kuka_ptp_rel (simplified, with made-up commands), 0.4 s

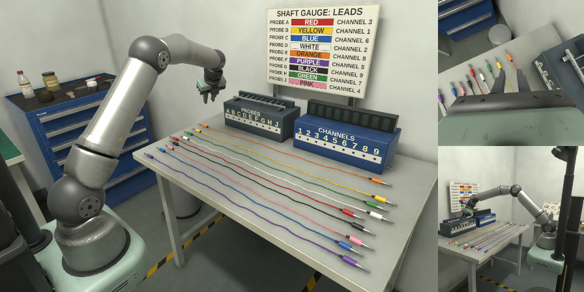R joints -7 42 12 68 22 51 -66, 705 261 170, 24 50 -83, 93 -37 4, 25. Torso joints 410. Base. Camera -68 -597 557, 60 64 -47, 70 -71 -7

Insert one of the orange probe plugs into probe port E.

PTP_REL {A1 -6.26, A2 18.61, A3 0.66, A4 -29.13, A5 -5.34, A6 17.21, A7 -2.51}
